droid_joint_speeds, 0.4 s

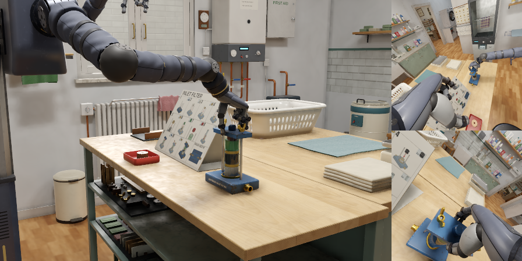R joints 11 66 -18 96 52 -52 23, 526 -468 187, 0 0 -100, 100 -9 0, 53, tips 14 12 125, 24 80 125, 6 81 125, -10 43 56, -22 42 51. L joints 95 28 -53 104 100 -85 40, 424 -7 592, -26 -23 -94, -67 75 0, 47, tips 15 -4 125, 15 -89 126, 6 -43 74, -10 -40 66, -21 -39 59. Torso joints 924. Camera -324 -1482 436, 56 81 -19, 82 -57 0

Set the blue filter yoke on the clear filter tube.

[0.00, -0.01, -0.01, -0.02, -0.01, 0.01, -0.01, 0.40, -0.002, -0.074, 0.013, 0.002, 0.043, 0.005, 0.002, 0.044, 0.008, 0.000, 0.000, 0.000, 0.000, 0.000, 0.000, 0.00, 0.00, 0.00, 0.00, 0.00, 0.00, 0.00, 0.51, 0.000, 0.000, 0.000, 0.000, 0.000, 0.000, 0.000, 0.000, 0.000, 0.000, 0.000, 0.000, 0.000, 0.000, 0.000, 0.000]
